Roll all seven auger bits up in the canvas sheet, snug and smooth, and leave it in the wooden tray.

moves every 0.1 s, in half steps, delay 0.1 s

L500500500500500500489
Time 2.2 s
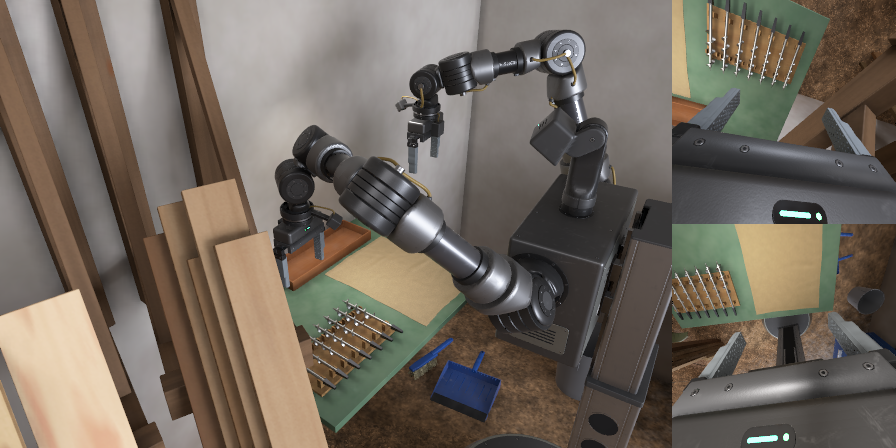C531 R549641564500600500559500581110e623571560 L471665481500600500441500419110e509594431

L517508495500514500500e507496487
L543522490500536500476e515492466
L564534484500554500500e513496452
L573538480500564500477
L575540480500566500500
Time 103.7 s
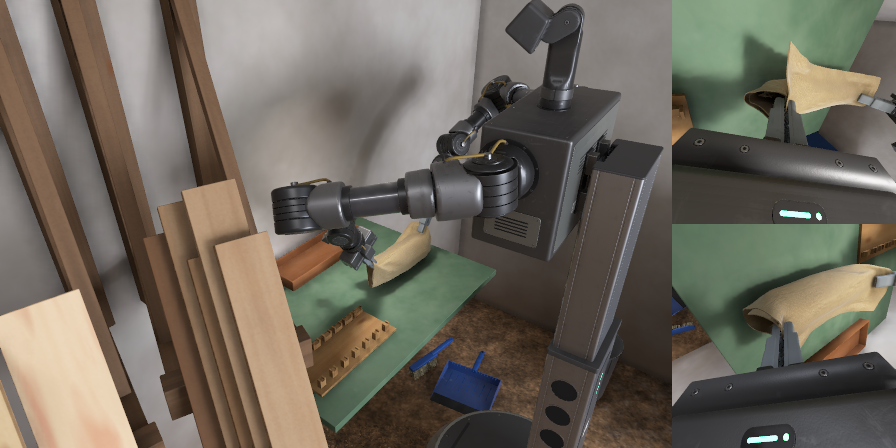C531 R555717601461582458444443441003e626627661 L514717560539582542556443560003e471626480

hold
R502496500
hold
hold
hold
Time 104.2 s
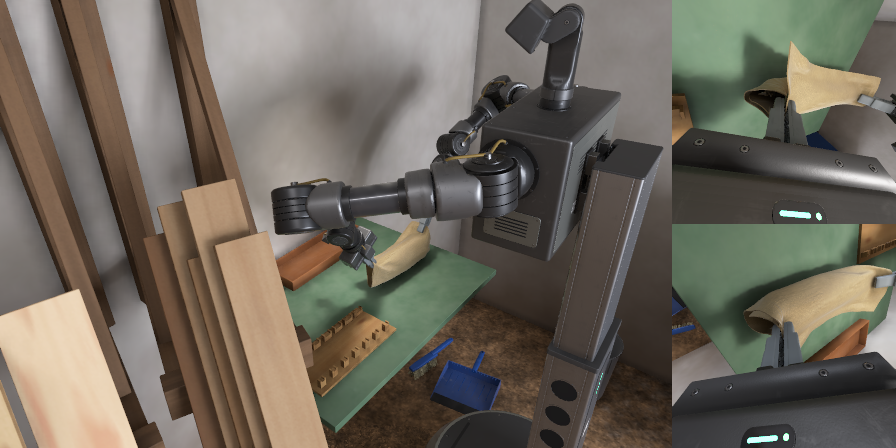C531 R555717601461582458444443441003e626627661 L514717560539582542556443560003e471626480

hold
hold
hold
hold
hold
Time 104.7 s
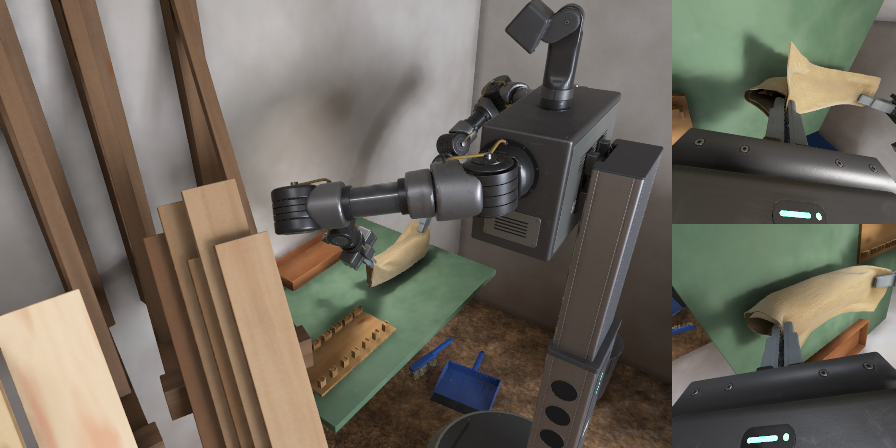C531 R555717601461582458444443441003e626627661 L514717560539582542556443560003e471626480

hold
R491484506502498502500e496486501 L489486502502500502500
R479472512501498506500e495476503 L478474506501500504500
R468464516500500508500e495476503 L470464508501500506500e496464501
R464462519500500508500 L465462512503500507500e496462501
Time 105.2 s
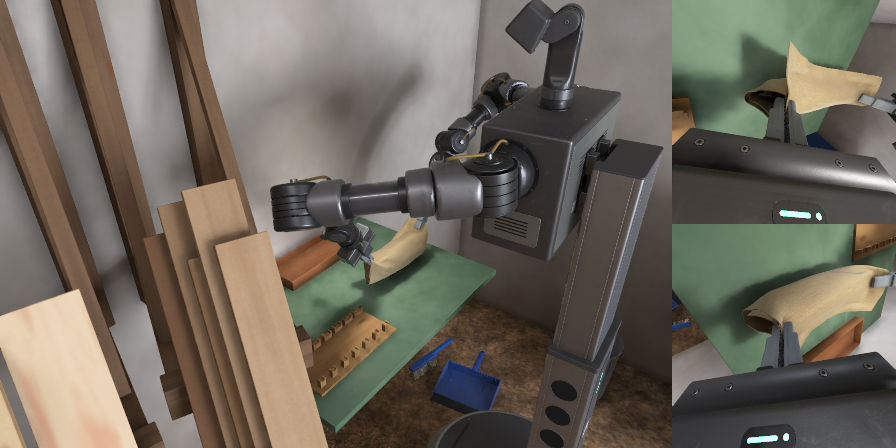C531 R551713603458581458446441440003e625624662 L510713561537583542557444560003e470622480

R455464524502500509500 L456466516504498509500
R448470525504500511500 L448472518504498509500
R440480527508500512500 L439480521506500509500
R433488528510498512500 L432490524508500510500
R429492529510498512500 L428496525510498510500
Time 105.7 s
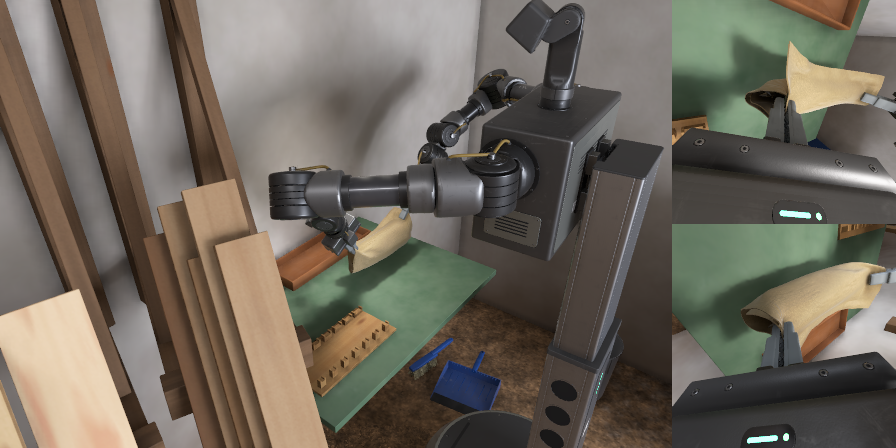C531 R537707609451578461452439437003e619622661 L497707566531583547561445557003e470617480

R430494527510500510500 L428496525510498512500
R431496529512500511500 L430496523510500512500
R431494529512500512500e460496486 L430496523510500512500
R433494530512500512500 L432498526510498510500
R435494530510500512500 L434498526510498510500
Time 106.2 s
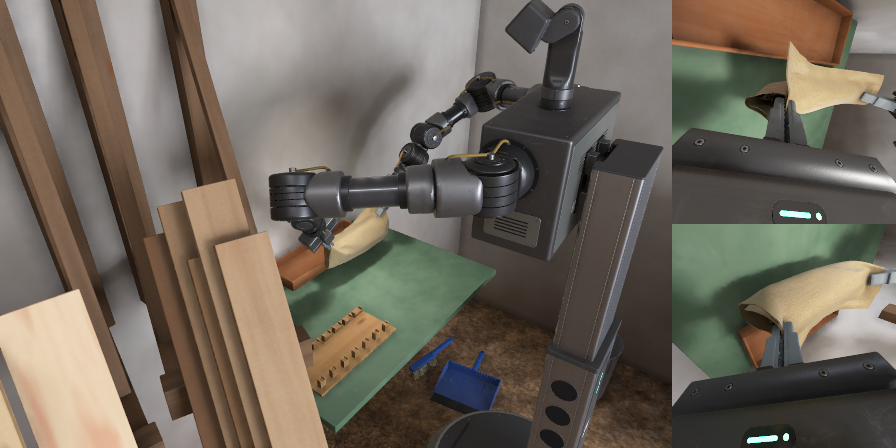C531 R519707616444577468458441431003e609622657 L479707573524581554565445553003e470619481

R441496533510500510500 L437498529510498512500
R444496536510500510500 L441496533510498514500e504500523
R448496539512500512500 L446496534508498514500
R452496538512500512500 L449496533508500514500
R452496538510500510500 L451498533508498514500
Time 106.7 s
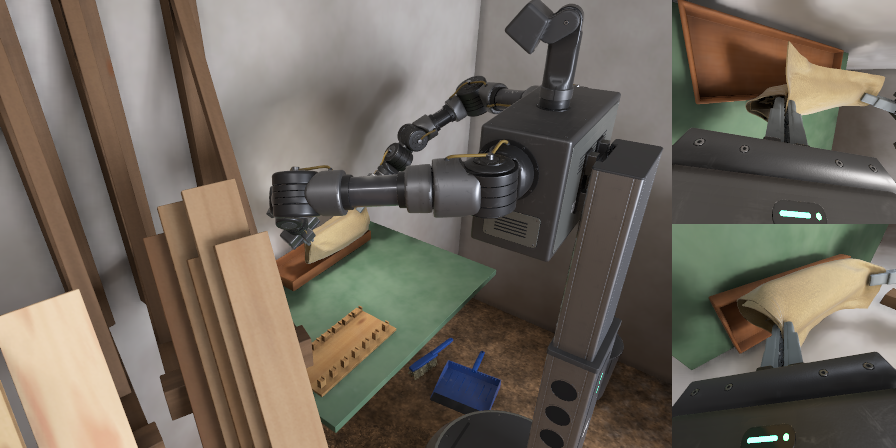C531 R504708625437574474464443426003e601625653 L465708582516578560570448549003e471620487

R454498536510502510500 L451500533508498512500
R462510529508502510500 L458512527506498509500
R473522523507500507500 L470524519504498509500
R485530513 L484530509
R495530507 L491532502502500502500
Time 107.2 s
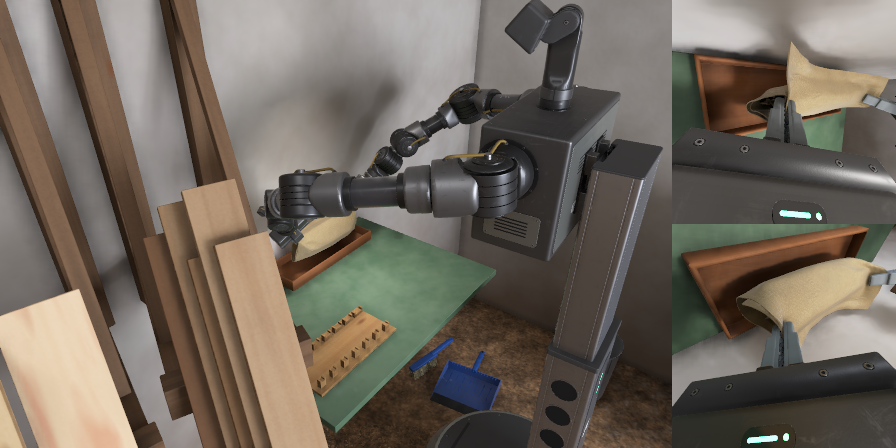C531 R495713631433571478467446423003e596630649 L456713588510577563573451548003e474626494

R500530502 L496532499
R502528502500502500500 L498532498
R504526501498502500500 L501526496498500500500
R507522497496500497500 L503522493496500497500
R509520496497500495500 L505520493494500497500
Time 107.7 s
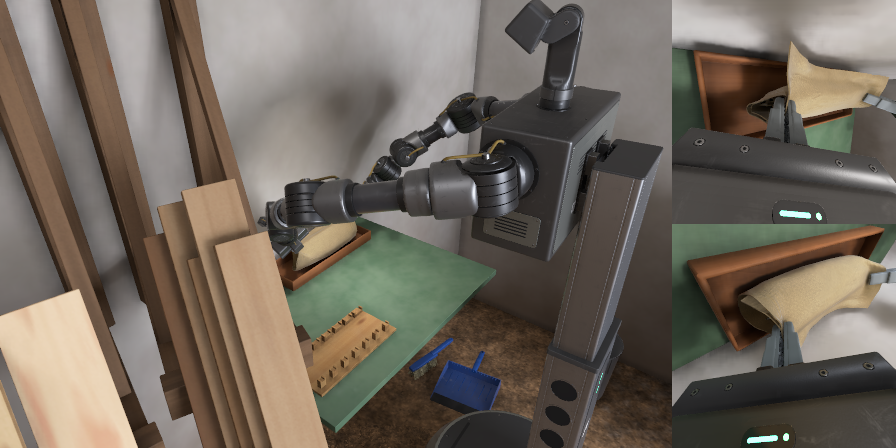C531 R495721631434572477466445424003e595636646 L456721588511577563572450548003e476632497

R509520494497500495500 L506522491494498497500
R507522493495500495500 L506522491495500495500
R507520495495500495500 L506520491495500495500
R507518495497500495500 L503518493494500497500
R507518495497500495500 L505518493496500497500
